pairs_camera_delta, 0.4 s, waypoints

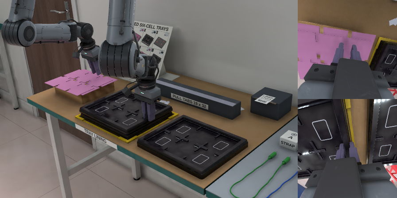R 1 66 1472, 7 90 43, 70 26 -66, 15. L -242 -131 1798, 21 81 54, 71 25 -66, 24. Base. Camera 732, -7 -90 -42

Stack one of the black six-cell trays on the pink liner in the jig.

R: position x=+0 y=+5 z=+3 rotation rx=+0.1 ry=-0.1 rz=+0.1 grip=-15 | L: position x=+0 y=+0 z=+0
